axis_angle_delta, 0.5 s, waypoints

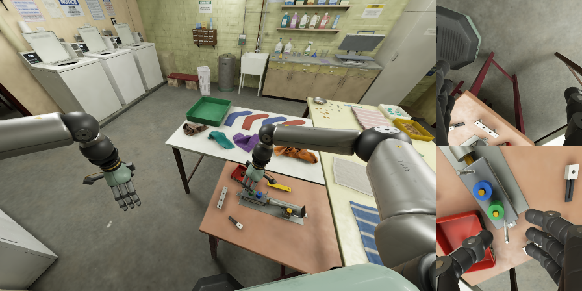R 501 -243 1014, -4 5 -100, -60 80 7, 38, tips 0 -28 145, 23 27 147, 0 27 146, -23 26 147. L 497 283 1132, 1 0 -100, 97 26 1, 126, tips 0 76 145, 23 -74 147, 0 -74 147, -23 -74 147. Base. Camera 138 -14 1659, 72 -12 -69, -16 -99 0

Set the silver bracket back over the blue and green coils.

right position: 1.9 10.2 -4.3; rotation: 0.00 -0.01 -1.00 46.4; gripper: 3.8; thumb: 0.0 0.0 0.0; index: 0.0 0.0 0.0; middle: 0.0 0.1 0.0; ring: 0.0 0.0 0.0
left position: 0.0 0.1 0.0; rotation: -0.10 -0.99 -0.12 0.1
base: 0.0 0.0 0.0
